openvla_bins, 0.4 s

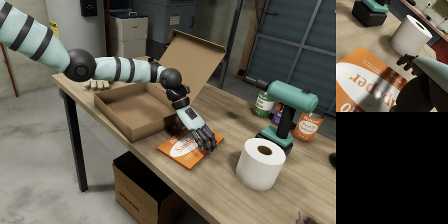R 89 103 828, -9 84 53, 77 40 -50, 96, tips 15 -38 107, 29 132 106, 5 133 106, -19 133 102, -45 124 83. Base. Camera 536, 9 -84 -53

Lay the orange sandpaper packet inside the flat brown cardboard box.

129 142 138 128 127 129 255 128 129 129 128 126 130 128 127 129 128 126 129 128 128 128 128 128 128
